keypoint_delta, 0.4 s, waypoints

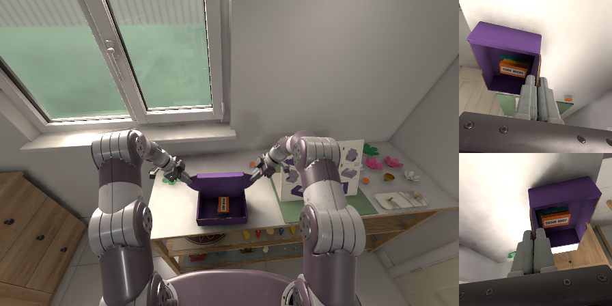R 112 658 513, -51 86 -3, 4 -1 -100, 6. L -190 656 497, 50 87 5, -8 -1 100, 6. Base. Camera 829, 0 69 72, 100 0 0

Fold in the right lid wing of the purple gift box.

R488509414522485584501490601 L522510417470483581488488600 B500500500
